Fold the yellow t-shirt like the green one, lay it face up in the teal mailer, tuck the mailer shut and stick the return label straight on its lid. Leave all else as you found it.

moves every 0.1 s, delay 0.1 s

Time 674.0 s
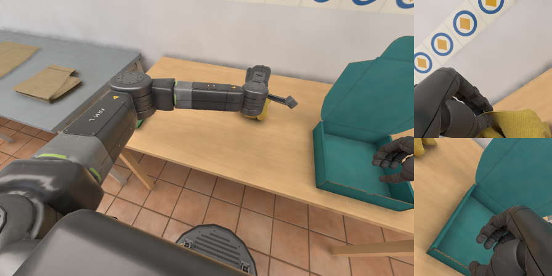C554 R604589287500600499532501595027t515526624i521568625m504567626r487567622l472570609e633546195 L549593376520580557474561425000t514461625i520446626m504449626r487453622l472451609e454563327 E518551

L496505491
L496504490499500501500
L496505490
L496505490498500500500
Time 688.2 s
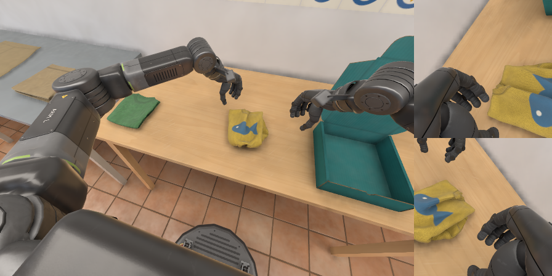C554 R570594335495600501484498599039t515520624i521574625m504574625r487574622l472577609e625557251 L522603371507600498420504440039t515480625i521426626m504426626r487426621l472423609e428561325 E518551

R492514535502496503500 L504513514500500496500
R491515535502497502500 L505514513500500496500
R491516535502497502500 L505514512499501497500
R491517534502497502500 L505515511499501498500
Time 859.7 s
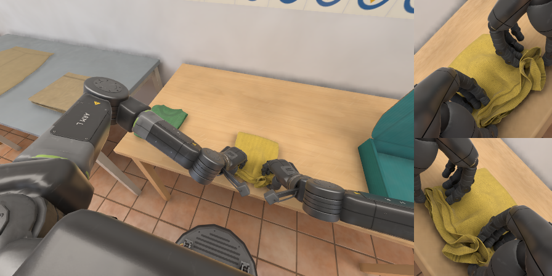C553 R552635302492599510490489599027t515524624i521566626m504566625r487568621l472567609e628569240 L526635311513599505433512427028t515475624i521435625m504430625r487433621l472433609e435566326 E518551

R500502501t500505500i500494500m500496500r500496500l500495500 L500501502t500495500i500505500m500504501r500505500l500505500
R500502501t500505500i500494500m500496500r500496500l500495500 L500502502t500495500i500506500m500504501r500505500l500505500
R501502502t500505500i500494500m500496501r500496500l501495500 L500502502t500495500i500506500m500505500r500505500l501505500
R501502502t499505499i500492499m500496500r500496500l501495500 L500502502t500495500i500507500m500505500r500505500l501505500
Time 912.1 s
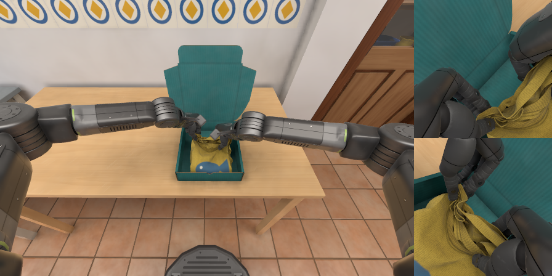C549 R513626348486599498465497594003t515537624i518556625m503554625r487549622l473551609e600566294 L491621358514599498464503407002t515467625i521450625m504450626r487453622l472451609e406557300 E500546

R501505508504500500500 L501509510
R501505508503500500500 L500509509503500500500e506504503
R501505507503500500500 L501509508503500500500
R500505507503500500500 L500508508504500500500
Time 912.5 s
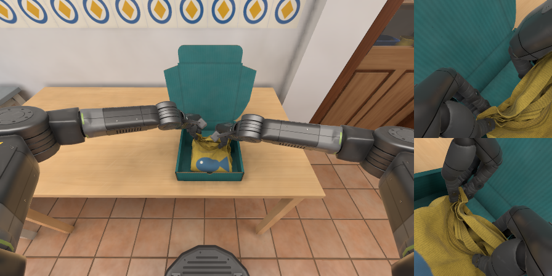C549 R513628352486599502465493593003t515537624i518556625m503554625r487549622l473551609e599568294 L491625362514599502463507407002t515467625i521450625m504450626r487453622l472451609e408559301 E500546

R500504506504500500500 L500508507504500500500
R500503506504500500500 L499508506503500500500
R500503505503500501500 L500507506503500500500
R500503505503500501500 L500506506503500500500
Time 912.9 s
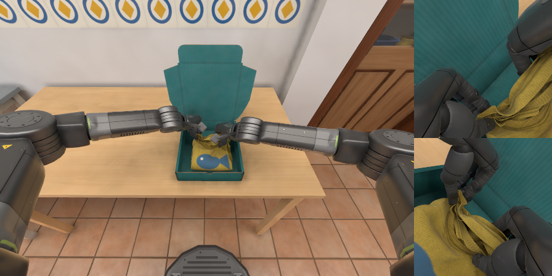C549 R513630355486599507465489593003t515537624i518556625m503554625r487549622l473551609e599570294 L491629366514599507463511408002t515467625i521450626m504450626r487453622l472451609e409562301 E500546

R500502504 L500505504
R500500502502500500500l500499500 L499502502
L499500501501499500500
hold
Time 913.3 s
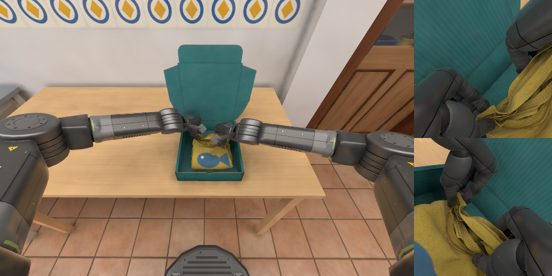C549 R513631356486599509465486593003t515537624i518556625m503554626r487549622l472550609e598571294 L491630367514599508464513408002t515467625i521450626m504450626r487453622l472451609e410563301 E500546

L500499499
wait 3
R501499499
hold
hold
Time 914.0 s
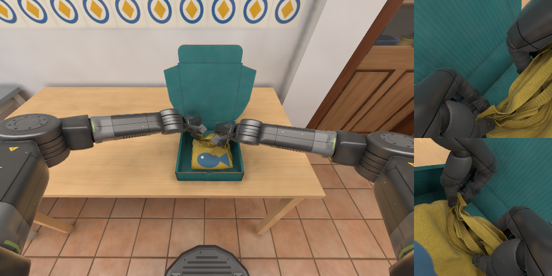C549 R513631356486599509465486593003t515537624i518556626m503554626r487549622l472550609e599571294 L491630367514599509464513408002t515467625i521450626m504450626r487453622l472451609e410564301 E500546

hold
hold
hold
R500499500
hold
R500499499
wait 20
R500499500501501500500t503525489i502485494m501494497r500502500l499503501 L500499499501500500500t503470488i498516493m501507496r500498500l500498500
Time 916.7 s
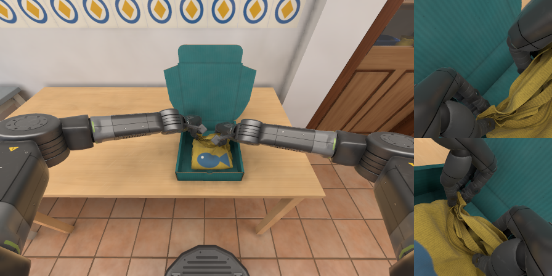C549 R513631356486599509465486593003t515537624i518556626m503554626r487549622l472550609e598571294 L491630367514599509464513408002t515467625i521450626m504450626r487453622l472451609e410564301 E500546

R500499501502501500500t501505498i502501499m501508500r500511501l497513502 L500499500502500500500t502485495i499503498m500497499r499490501l499493501
R499499502502501500500t500480501i503518500m501521500r500528501l498527501 L500500500t500503499i500488501m500487500r499481500l499482501
R499498502502501500500t499472501i501522500m501524500r500528500l500528500 L500500500502499499500t500510500i500484500m500482501r500481500l500483500
R499498502503502500500t499470500i501522499m501518499r501517498e499500501 Lt500513501i500484500m500484500l501490499
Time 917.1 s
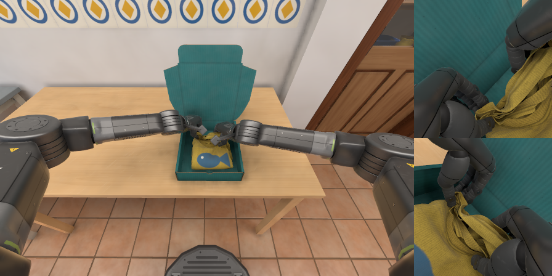C549 R513631358486598512466484593036t515522625i521572626m504574626r487574623l470575611e598572294 L491631368514598511465515408015t515469624i521440626m504437626r486436622l471435610e410565301 E500546

R499499501503502500500t500487499i500512499m500510499r501509498l502510498 L500499500502499500500t500508500i500490499m500493499r501494500l501493499
R499499501503501500500t500497500i500505500l502505498 L500499500503500500500t500502500i500496499m500499499
R500499501502501500500 L501499499503500500500
R500498502502501500500 L500500499502499500500
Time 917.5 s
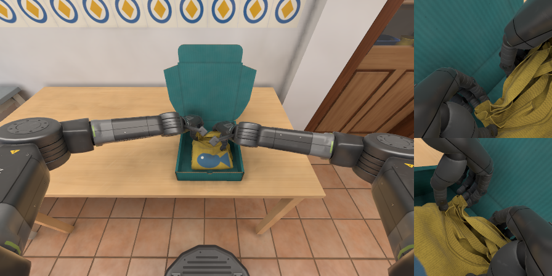C549 R513631358486598516468481593059t515510624i521584625m504583625r488583622l472585609e598572294 L491631368514598515465519408031t515476624i521430625m504430625r487430622l472428609e409566300 E500546

R499498502503501500500i500499500r500501500 L501500500502499500500i500501500
R499499502503501500500
R499499501503501501500 L501499500502500500500
R500499502502502501500 L500499500502499500500
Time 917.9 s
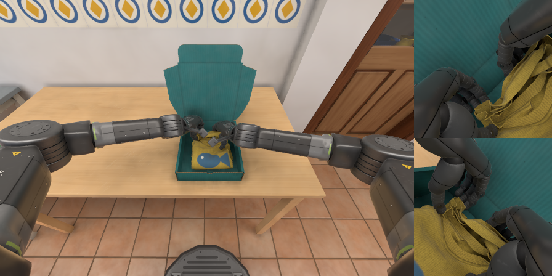C549 R513631360486597520470477592059t515510625i521583625m504584625r488584621l473586609e597574294 L491631369514598517466521408030t515476624i521431625m504431625r487430622l472428609e410567300 E500546

R500499502502502500500 L500499500503499500500
R500499502503501500500 L500499500
R500499502503501500500 L500500500502500500500
R500499501503501500500 L500500500502499499500
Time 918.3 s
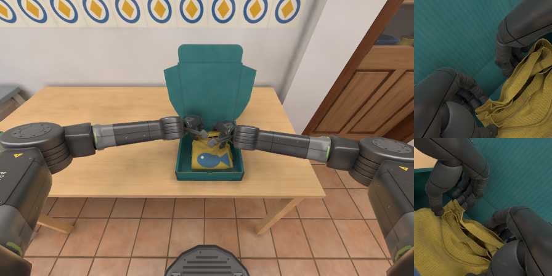C549 R513631361486596523471474592059t515510625i521583625m504584625r488584621l473586609e597575294 L491631369514597520467523409030t515476624i521431625m504431625r487430622l472428609e410568300 E500546

R499498502502501500500 L500500500502499499500
R499499501502501500500 L500500500502499500500
R500499502503502500500 L500499500502500500500
hold
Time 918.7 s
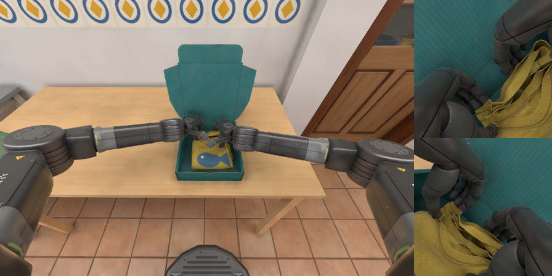C549 R513631362487595527473471592059t515510625i521583625m504584625r488584621l473586609e596577293 L491631369514596523468526409030t515476624i521431625m504431625r487430622l472428609e409570299 E500546

L500499499501500500500
L500499499
Rt500501499
hold
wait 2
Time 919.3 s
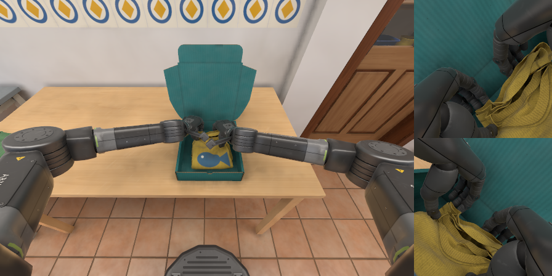C549 R513631362487595527474470592058t515510624i521583625m504584625r488584621l473586609e596577293 L491631370514596524468527409030t515476624i521431625m504431625r487430622l472428609e409571299 E500546

hold
hold
Rt500500501
hold
hold
Rt500501500
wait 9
Rt500499500
hold
hold
R500497502502500500500 L500497499502499500500
R500495505504499500500 L500495499504499500500
R501494506506499500500 L499493499506500500500
R501492506506500500500 L499491499507500500500e497501498
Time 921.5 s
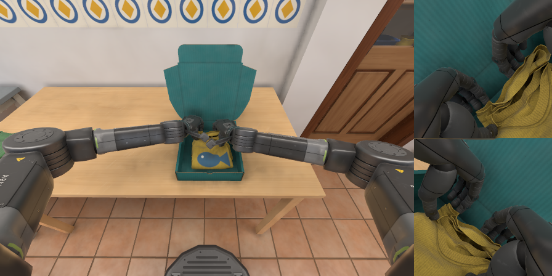C549 R513629364487594531473467590059t515510624i521583625m504584625r488584621l473586609e596578293 L491630370514595527469530410030t515476624i521431625m504431625r487430622l472428609e408572298 E500546

R501490504505500500500 L499489499506500500500
R502488501504499501500 L499486498504500500500
R503485499503499501500 L498484497503500499500
R503481498502499500500 L499480496503500499500
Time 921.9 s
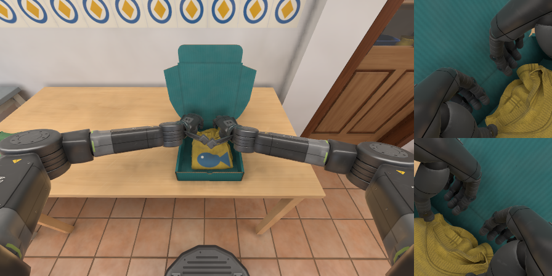C549 R514626366486592537473460588059t515510624i521583625m504584625r488584621l473586609e598577292 L491626370514593534469537413030t515476624i521431625m504431625r487430622l472428609e406571297 E500546

R502477498502498500500e506486501 L498477496503500499500
R504476498e507484501 L498476495503500500500
R505476497502499500500e508484500 L498476493502500500500
R505477497502499500500e508488498 L497477492502500499500
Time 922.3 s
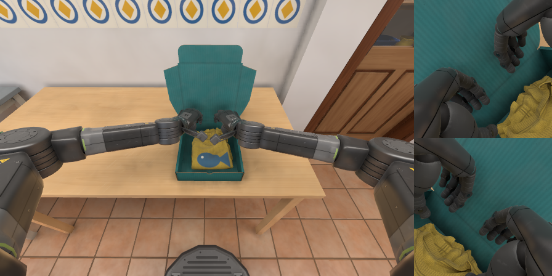C549 R515617366485591539471458586059t515510624i521583625m504584625r488584621l473586609e601571292 L490617368515591538469541414030t515476624i521431625m504431625r487430622l472428609e403568297 E500546

R506478496501498500500 L496478492502501499500
R507480495500498501500 L495481492501501499500
R508482494 L493483491
R510483493500500501500 L491483490500500499500
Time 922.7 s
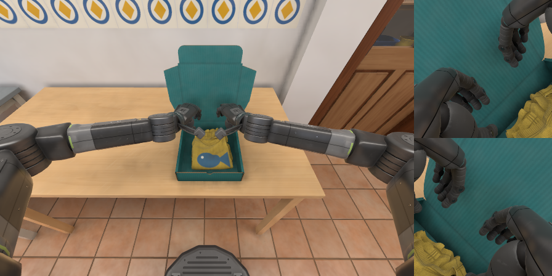C548 R518608364483590540470457585059t515510624i521583625m504584625r488584621l473586609e605567290 L488609365517590540469543415030t515476624i521431625m504431625r487430622l472428609e399564295 E500546

R511485491500500501500 L489484490500501498500
R512486490500499502500 L488485489e485490491
R513487489 L488486489e486490491
R513488489 L488488488500500499500e486492490
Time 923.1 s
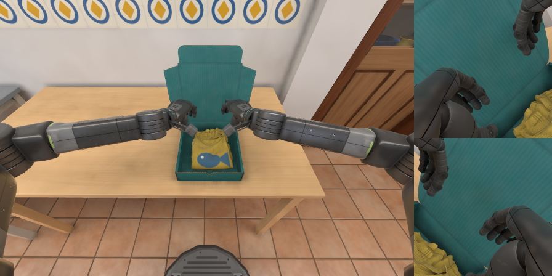C549 R521603361482590540470456585059t515510624i521583625m504584625r488584621l473586609e610565287 L484603362519590540469544416030t515476624i521431625m504431625r487430622l472428609e395562292 E500546

R512489489500500501500 L488489489
R512491490 L487491489500501499500
R511492491500499501500 L488492490500501499500
R509493492500499501500 L491494491
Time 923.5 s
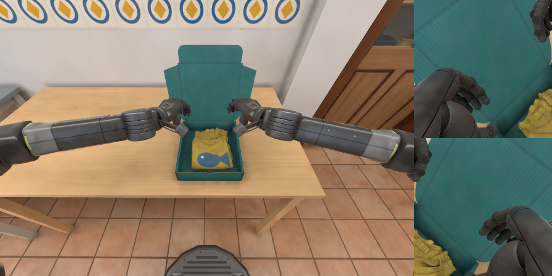C549 R527599357480590540470456585059t515510624i521583625m504584625r488584621l473586609e616562281 L479598357520589540469544416030t515476624i521431625m504431625r487430622l472428609e387558286 E500546

R506495494 L495496495500500499500
hold
hold
hold
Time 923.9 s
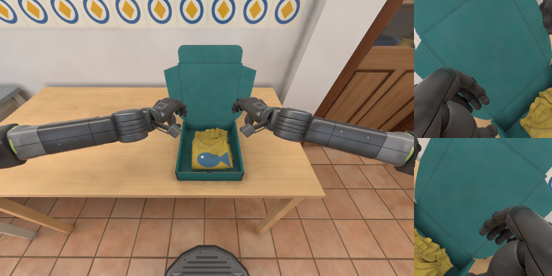C548 R529597355479589540470456584059t515510624i521583625m504584625r488584621l473586609e618561280 L477597356521589540470545416030t515476624i521431625m504431625r487430622l472428609e386558285 E500546

R496503500499500500500t500502500i500498500m500498500r500498500l500497500 L502503500499500501500t500502500i500498500m500498500r500498500l500498500
R494506501498500499500t500508500i500492500m500493500r500492500l500491500 L506506501498500501500
R492510502497500498500t500512500i500488500m500488500r500488500l500494500 L509510503497500501500
R491511503496500498500t500504500i500498500m500499500r500495500l500496500e490499511 L510512505496500502500
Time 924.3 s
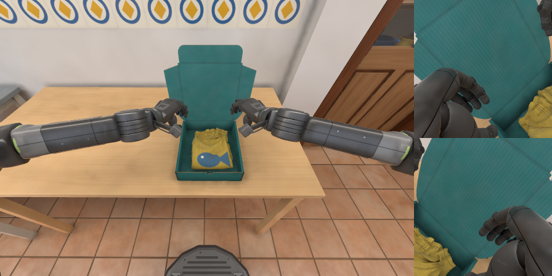C548 R528599356480590538470458585049t515515625i521578625m504579625r488579622l472579609e616562282 L479599356521590538469543415033t515477625i521429625m504429625r487428622l472427609e388559287 E500546

R489512503495500499500t501513498i500494499m500497500r500496500l500495500e487499513 L511514505496500502500
R489512504495501498500t500502500i500497500m500496500r500498500 L511514506496500502500
R488514504496500498500t500502500m500495500 L511515506495501502500
R488514505496500498500t500505500i500497500m500499500 L511515507495501502500e515499512
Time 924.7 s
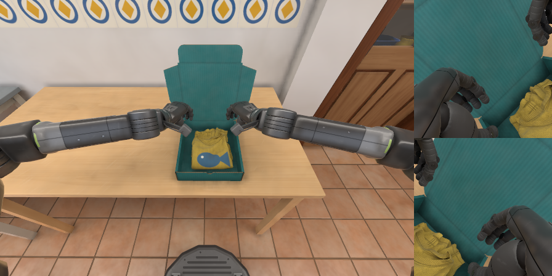C549 R523605357483593531469465588034t515524624i521571625m504573625r488573622l472574609e610562287 L483606359518593532468536413034t515478625i521429625m504429625r487428622l472426609e394560292 E500546

R489515506495500498500t500499500i501500500m500499500 L511515507495500502500
R490514506495500498500i500501500 L511514507496500502500
R491513506496499499500 L510513507496500501500
R491511505497499499500 L509512507496500501500
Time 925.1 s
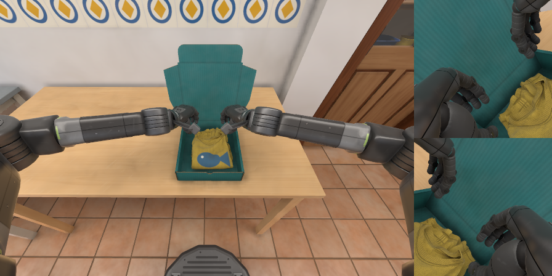C549 R519611360485596525468472590033t515523624i521571625m504571625r488572622l472574609e605564291 L487612362515596525466529411034t515478625i521429625m504429625r487428622l472426609e400560296 E500546

R493510504497500499500 L508511506497500501500
R494508503497500499500 L506509504498500501500
R497505502 L503505502498500501500
hold
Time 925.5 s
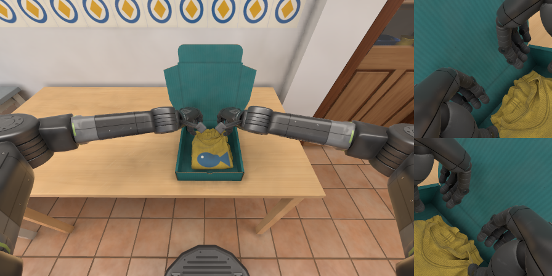C549 R516616362486597520467476591034t515522624i521571625m504571625r488572622l472574609e601565294 L490617364514597521466524409034t515478625i521429625m504429625r487428622l472426609e404561298 E500546

hold
hold
R500503500 L500503499502500500500
R500508502500501499500 L501508500
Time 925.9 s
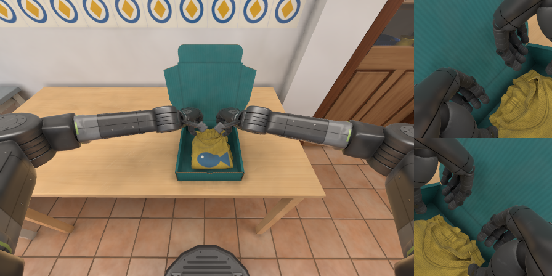C549 R516616362486597520467476591034t515522624i521571625m504571625r488572622l472574609e601565294 L490617364514597520466524409034t515478625i521429625m504429625r487428622l472426609e405562298 E500546

R500513503e494503503 L501513500502500500500
R500515504500500498500 L501514500503500501500
R500516504 L502516499504500501500
R499515503499500498500 L502515500504500501500e504511500
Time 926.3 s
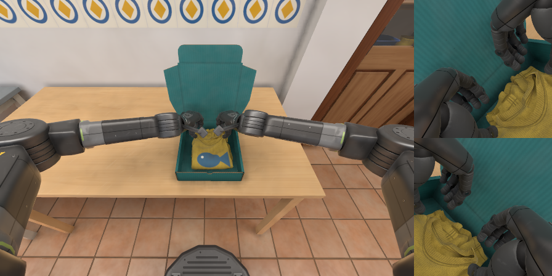C549 R516622364488597520467477591034t515522624i521571625m504571625r488572622l472574609e599567295 L491623365513596524465527410034t515478625i521429625m504429625r487428622l472426609e406567298 E500546

R500513503 L501513500
R500510502 L501510500502500500500
R500506501 L501505499
hold
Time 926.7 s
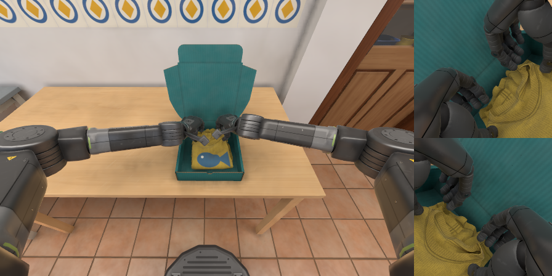C549 R517628365490598519467478592034t515522624i521571625m504571625r488572622l472574609e598569295 L492628365512595527465530411034t515478625i521429625m504429625r487428622l472426609e407570298 E500546

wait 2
Rl500499500
Rt500504500i500495500m500496500r500495500l500495500
Rl500495500
Rt500504500i500495500m500495500r500495500l500495500
